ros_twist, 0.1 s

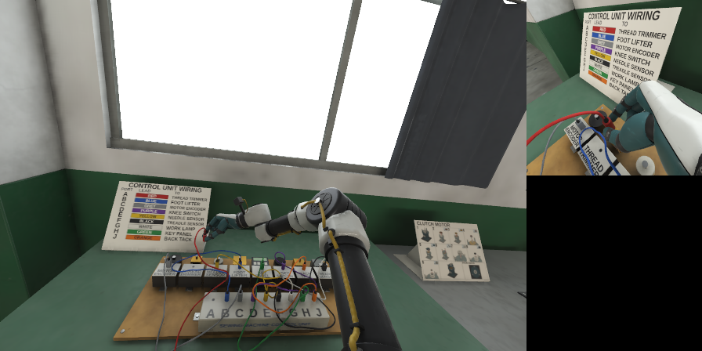R 620 -436 170, 22 72 -66, 96 -28 2, 2, tips 15 35 124, 16 59 126, 7 45 63, -11 42 57, -22 42 52. Base. Head -52 10. Camera 135 -79 595, 57 -78 -27, -78 -61 13

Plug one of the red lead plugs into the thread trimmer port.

twist: {linear: {x: -0.019, y: 0.032, z: -0.142}, angular: {x: 0.09, y: 0.14, z: -0.02}}
gripper: {position: 0.000}
thumb: {thumb_x: 0.000, thumb_y: 0.000, thumb_z: 0.000}
index: {index_x: 0.000, index_y: 0.000, index_z: 0.000}
middle: {middle_x: 0.000, middle_y: 0.000, middle_z: 0.000}
ring: {ring_x: 0.000, ring_y: 0.000, ring_z: 0.000}
little: {little_x: 0.000, little_y: 0.000, little_z: 0.000}
cmd_vel: {linear: {x: 0.000, y: 0.000}, angular: {z: 0.00}}
head: {pan: 0.00, tilt: 0.00}
